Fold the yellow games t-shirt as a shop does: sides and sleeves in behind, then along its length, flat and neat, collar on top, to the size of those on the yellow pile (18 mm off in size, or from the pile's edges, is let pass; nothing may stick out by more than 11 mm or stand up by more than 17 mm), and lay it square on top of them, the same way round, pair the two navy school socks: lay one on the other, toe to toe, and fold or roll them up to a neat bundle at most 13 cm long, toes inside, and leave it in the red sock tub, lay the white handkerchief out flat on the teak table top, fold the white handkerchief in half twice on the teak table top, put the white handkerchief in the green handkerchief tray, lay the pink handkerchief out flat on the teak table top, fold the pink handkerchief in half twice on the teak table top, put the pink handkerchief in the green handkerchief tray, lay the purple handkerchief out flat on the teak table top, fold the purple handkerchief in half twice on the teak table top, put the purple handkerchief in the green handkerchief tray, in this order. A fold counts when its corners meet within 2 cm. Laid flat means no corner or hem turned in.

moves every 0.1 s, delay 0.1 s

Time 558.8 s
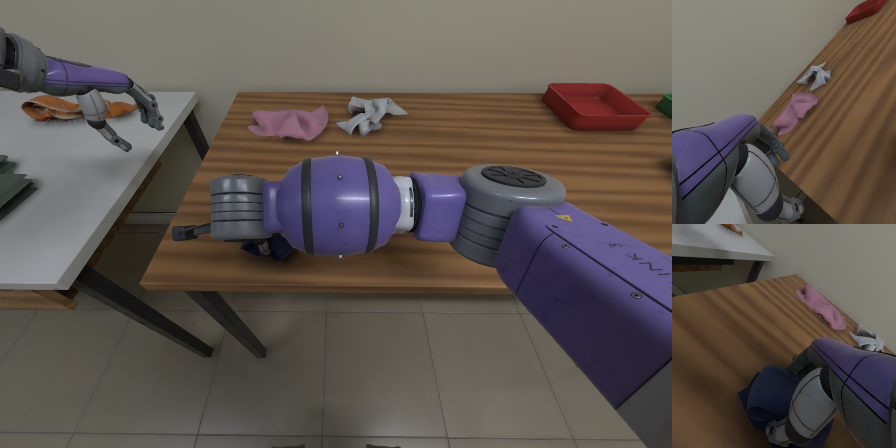C552 R465605325499600500488500599041t515516624i521575626m504571625r488571622e544556296 L412566353503600508454509412050t514486624i521421626m504420626r487420622e381515256 E500552

Rt500505500i500494499m500495500r500495500
Ri500494499m500495500r500495500
Rt500505500i500494500m500495500r500495500
R500503500t500505500m500495500r500495500
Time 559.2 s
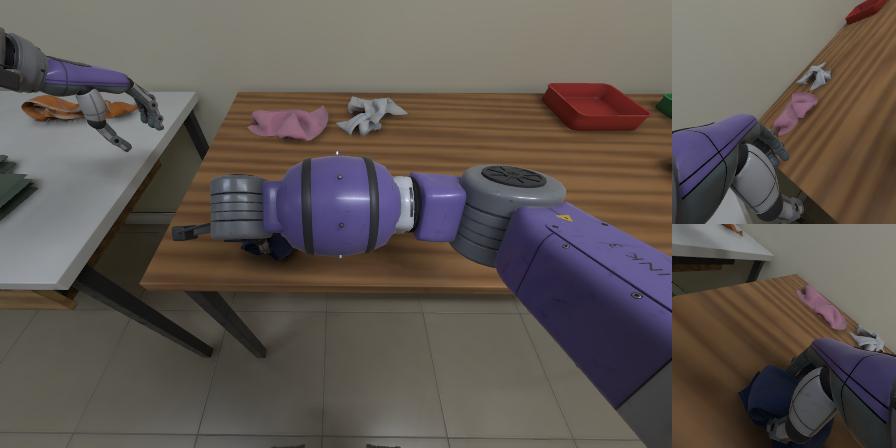C552 R465606324499600500488500599032t515519624i521568625m504565625r488565622e544556296 L412566353503600508454509412050t514486624i521421626m504420626r487420622e381515256 E500552

Rt500505500i500496500m500495500r500495500
Rt501506500i500495500m500495500r500495500
Rt501506500i500495500m500495500r500495500
Rt501507500i500495500m500495500r500495500
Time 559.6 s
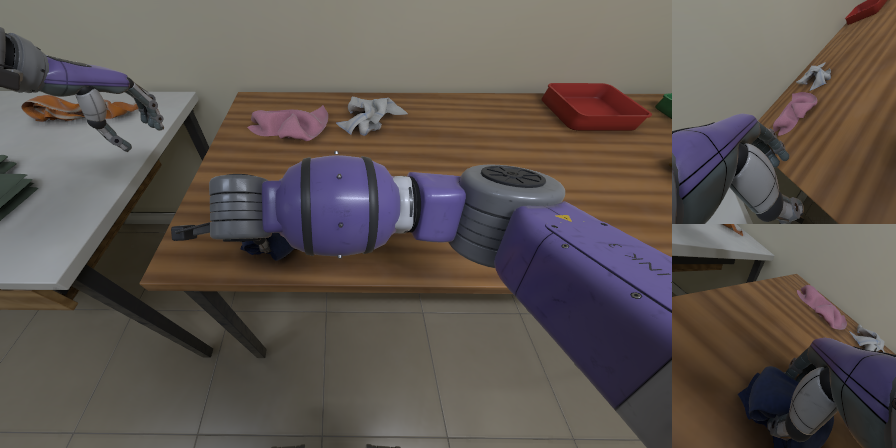C552 R465605324500600499488501599024t514522624i521563625m504559625r488559622e544556296 L412566353503600508454509412050t514486624i521421626m504420626r487420622e381515256 E500552

Rt501507500i500494500m500495500r500495500
Rt501507500i500494500m500495500r500495500
Rt501508500i500494500m500495500r500494500
Rt500503500i500494500m500494500r500494500
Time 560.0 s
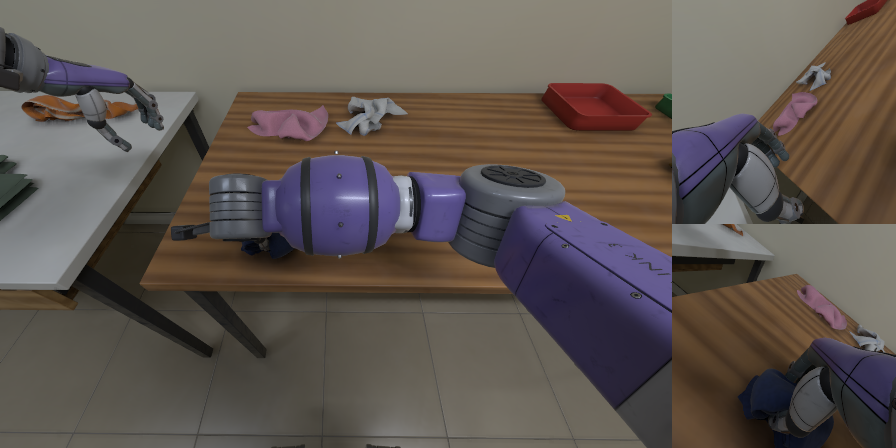C552 R465605324500600499488501599013t515527625i521556626m504553626r488553622e544555297 L412566353503600508454509412050t514486624i521421626m504420626r487420622e381515256 E500552

R501503501i500493499m500494499
Ri500493498
Rt501511497i499495498
Rt502522494i499491496m501496497
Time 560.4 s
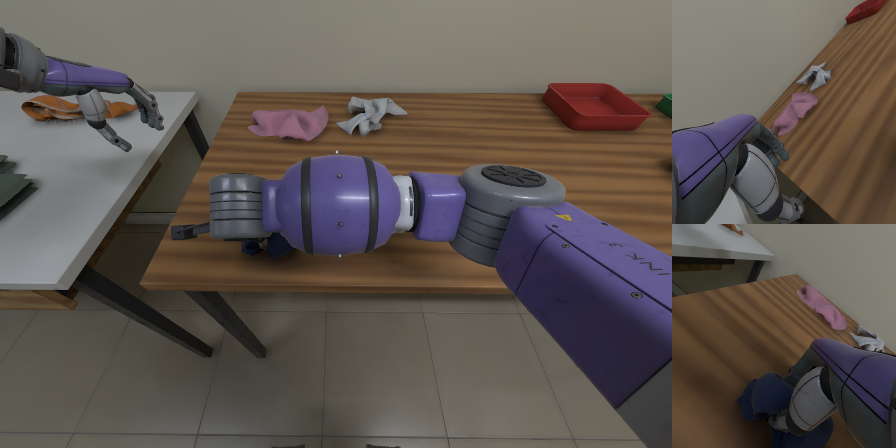C552 R465605324500600499488501599007t515527625i521550625m504548626r488548622e544555296 L412566353503600508454509412050t514486624i521421626m504420626r487420622e381515256 E500552

Rt503532489i498487494m501493496
Rt504532488i498485493m501492495
hold
Rt504530488i500484493m501490495
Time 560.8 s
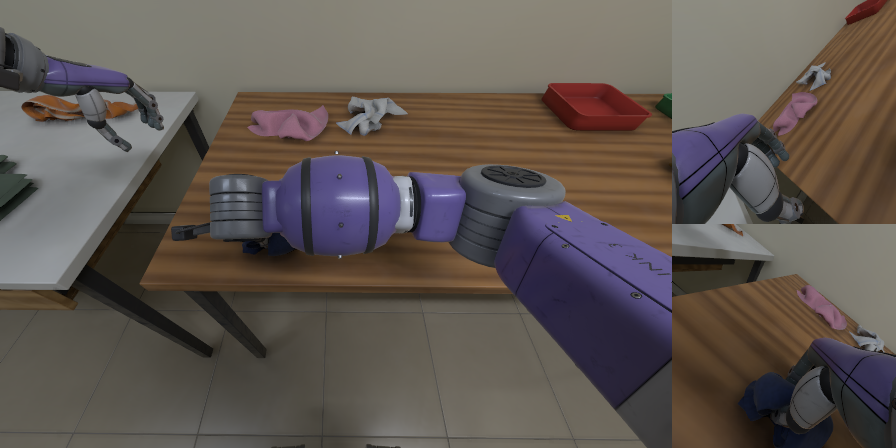C552 R465605324500600500488500599002t514532624i521550625m504549626r488548622e544555296 L412566353503600508454509412050t514486624i521421626m504420626r487420622e381515256 E500552

R500503500
hold
Rt504531488i498483493
R500504500
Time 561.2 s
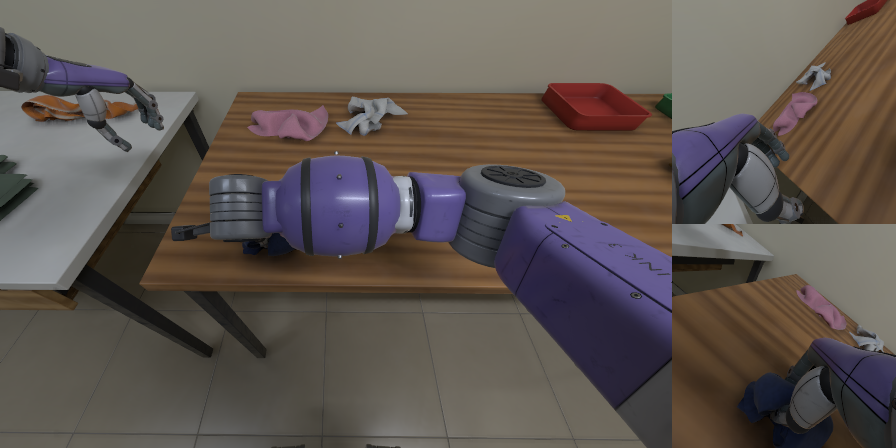C552 R465605324500600500488500599003t515532624i521550625m506549626r488548622e544555296 L412566353503600508454509412050t514486624i521421626m504420626r487420622e381515256 E500552

hold
R500503500i498482492m499489494
Rt504532487
hold
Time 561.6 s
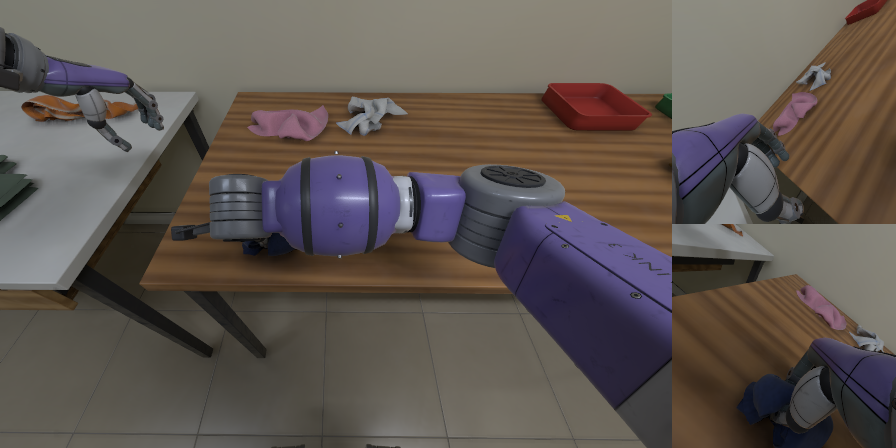C552 R465605325500600500488500599003t514532625i521550625m503549626r488548622e544555296 L412566353503600508454509412050t514486624i521421626m504420626r487420622e381515256 E500552

hold
Rt504533487m503490495
hold
hold
R501504500
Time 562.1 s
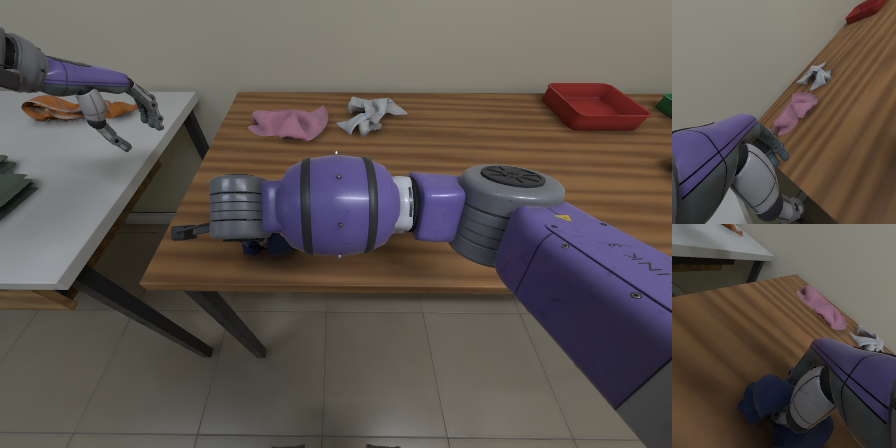C552 R465605325500600500488500599002t514532625i521549625m503549626r488548622e544555296 L412566353503600508454509412050t514486624i521421626m504420626r487420622e381515256 E500552

hold
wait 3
R501499500
R501494500
R500490501m501489494
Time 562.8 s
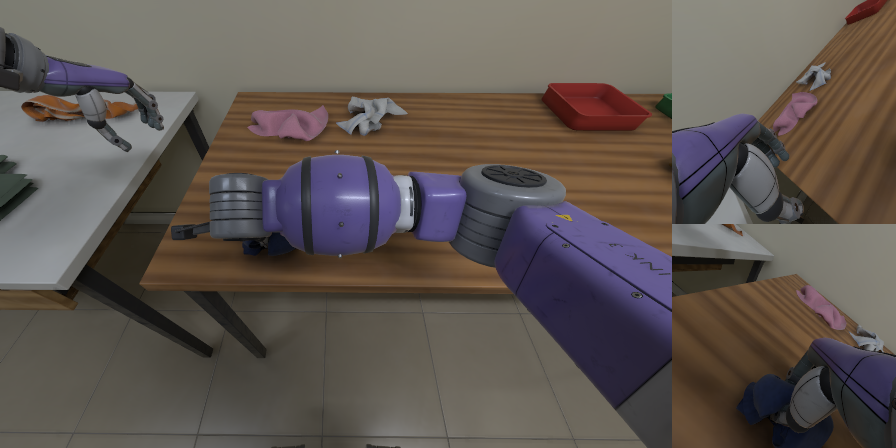C552 R465605324500600499488500599003t514532625i521549625m504549626r488548622e544555296 L412566353503600508454509412050t514486624i521421626m504420626r487420622e381515256 E500552

R500488501
R501487502
R502486502
R502486502
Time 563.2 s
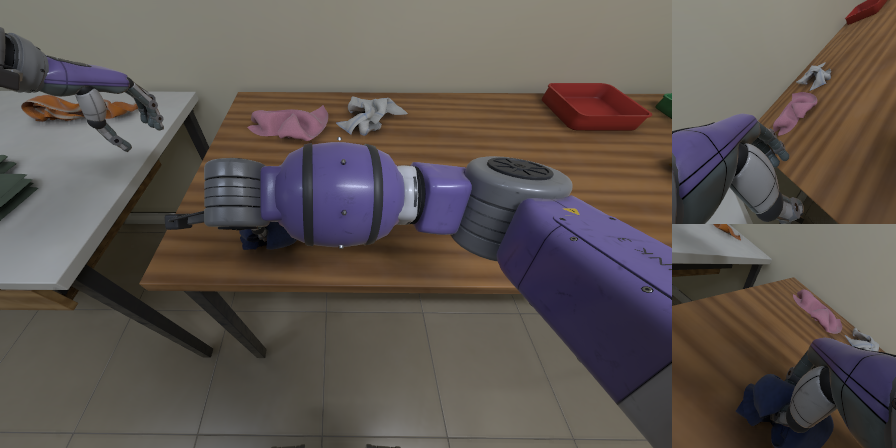C552 R465600325500600500488500599002t514532625i521550625m502549626r488548622e544553297 L412566353503600508454509412050t514486624i521421626m504420626r487420622e381515256 E500552

R502485502
R503485503
R504486504e503489503
R505486504
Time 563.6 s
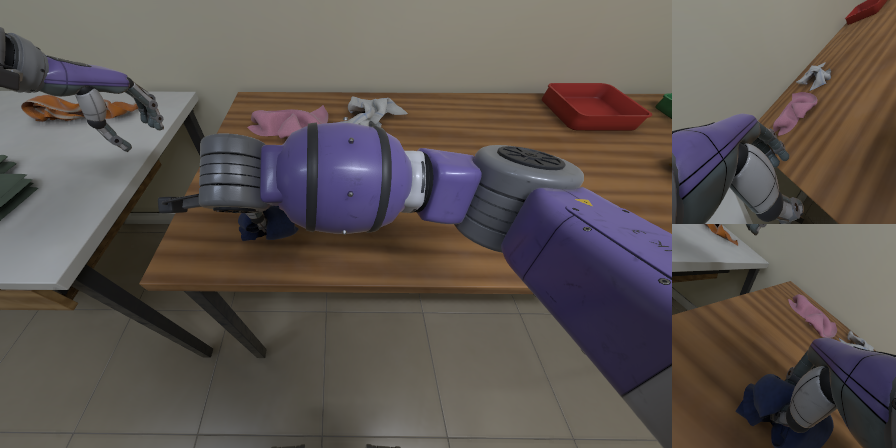C552 R466593326500600500488500599002t514532625i521550625m502549626r488548622e545551298 L412566353503600508454509412050t514486624i521421626m504420626r487420622e381515256 E500552

R506487504501500500500
R508488504
R511488506502500500500
R514487507
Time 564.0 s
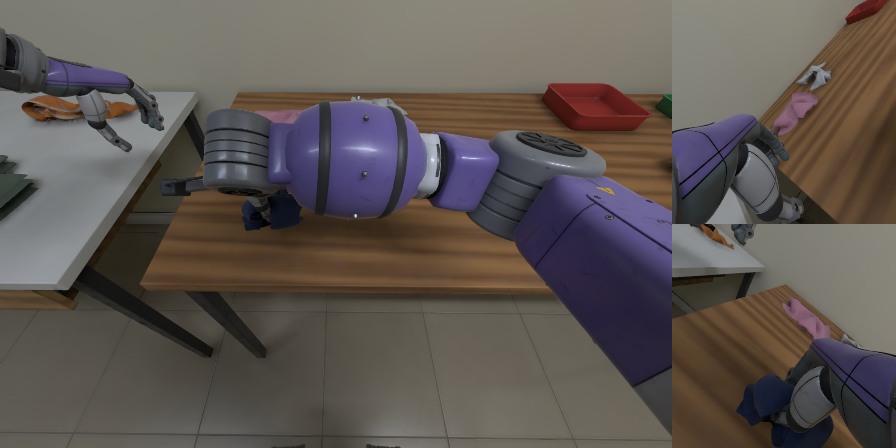C552 R469588328500600501488499599002t514532625i521550625m502549626r488548622e548547299 L412566353503600508454509412050t514486624i521421626m504420626r487420622e381515256 E500552

R517487508502501500500
R521488509
R524488510502500500500
R528488511e527491498
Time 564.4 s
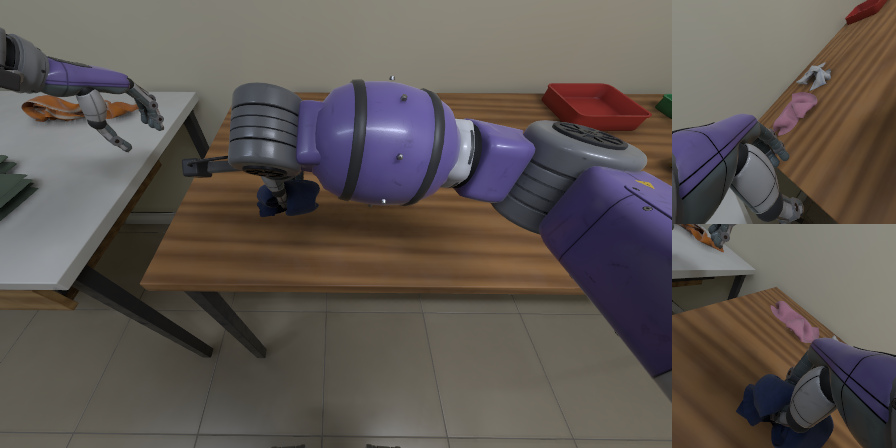C552 R477583332499600504489496599002t514532625i521550625m502549626r488548622e555545299 L412566353504600508454509412050t514486624i521421626m504420626r487420622e381515256 E500552

R531489512502500500500e528490497
R534489513
R536489514502500500500
R538490514
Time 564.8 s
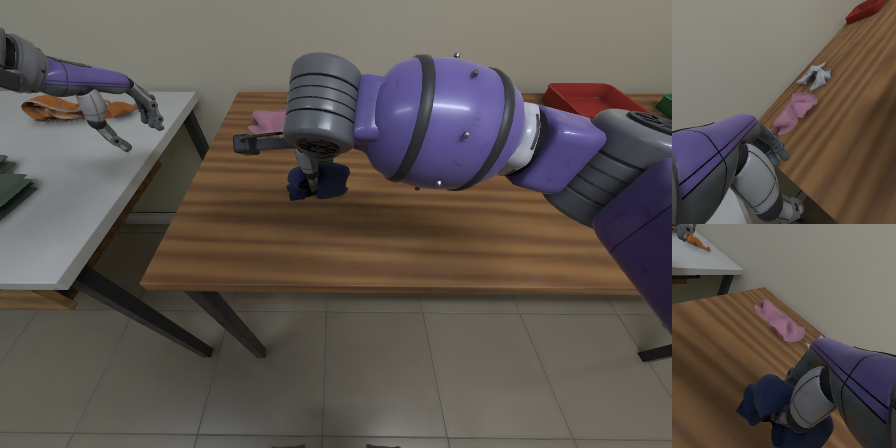C552 R491578337499600506488494599002t514532625i522550625m502549626r488548622e567542298 L412566353504600508454509412050t514486624i521421626m504420626r487420622e381515256 E500552

R539492514502500500500
R540492515e532493487
R541493515502501500500e532493485
R541494515e530496484
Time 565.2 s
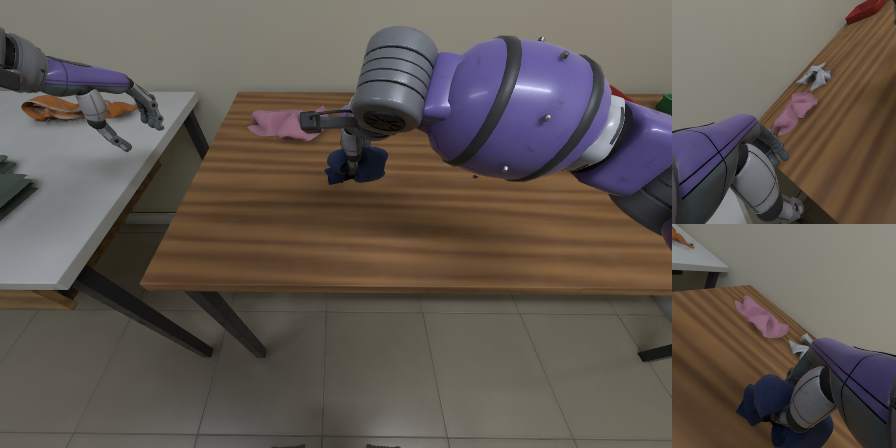C552 R508574344499600509489491599002t514532625i522550625m502549626r488548622e581540293 L412566353504600508454509412050t514486624i521421626m504420626r487420622e381515256 E500552

R541496514501500500500e528498483
R540496515501500500500e528496482
R539496514502500500500
R537497513
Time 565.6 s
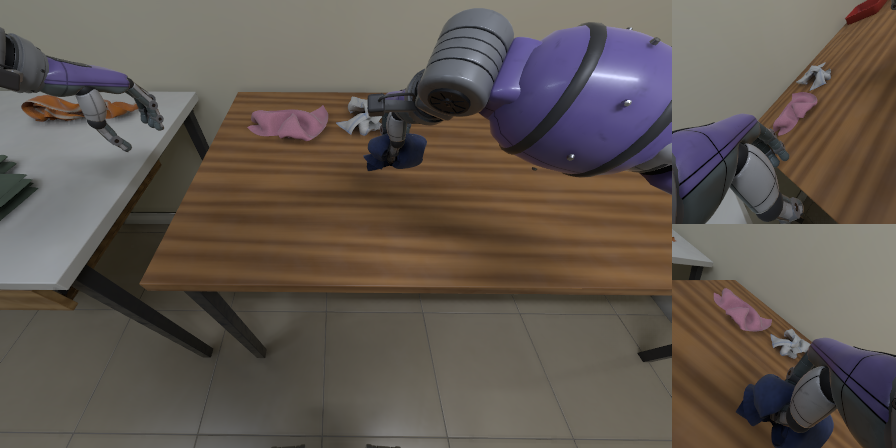C552 R525572350499599511489489599002t514532625i522550625m502549626r488548622e593538286 L412566353504600508454509412050t514486624i521421626m504420626r487420622e381515256 E500552

R535498513501500500500
R532498512502500500500
R529499510
R525500509
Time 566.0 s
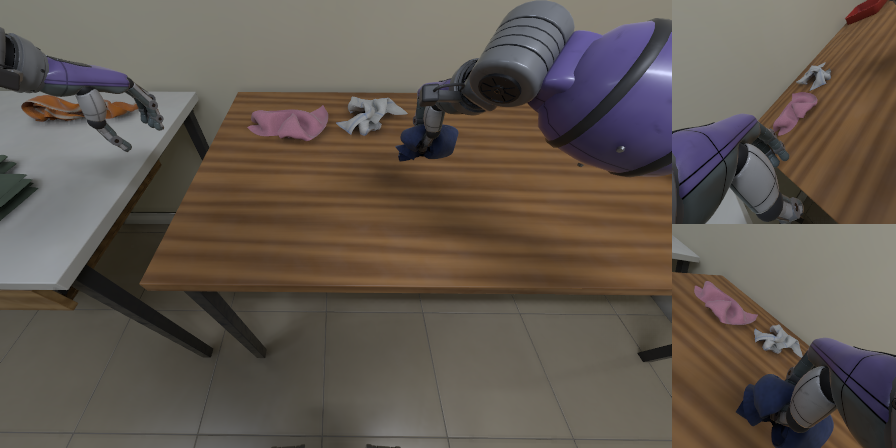C552 R540571355499599513489487599002t514532625i522550625m502549626r488548622e601537279 L412566353504600508454509412050t514486624i521421626m504420626r487420622e381515256 E500552

R522500508501501500500
R513500505
hold
R500500500
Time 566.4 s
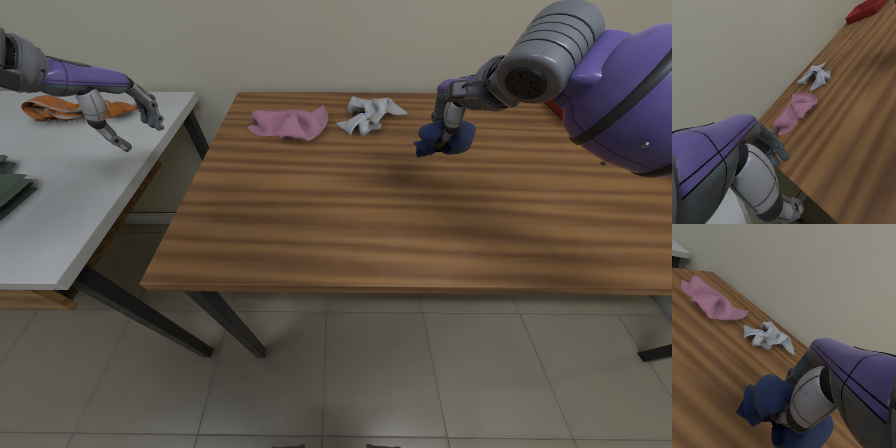C552 R547571358499599514490486598002t514532625i522550625m502549626r488548622e605537275 L412566353503600508454509412050t514486624i521421626m504420626r487420622e381515256 E500552

hold
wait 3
B501498500
B501496500
B502493500
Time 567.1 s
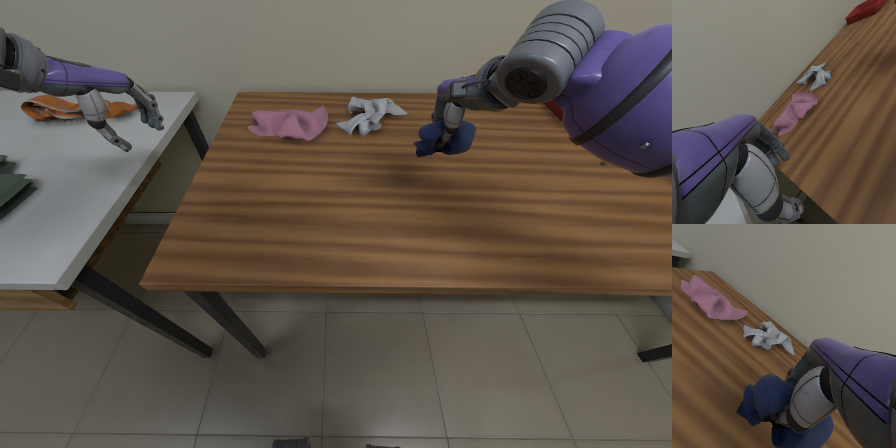C552 R547571358500599514490486598002t514532625i522550625m502549626r488548622e605537275 L412566353504600508454509412050t514486624i521421626m504420626r487420622e381515256 E500552

B502491500
B503488500
B504486500
B505484500
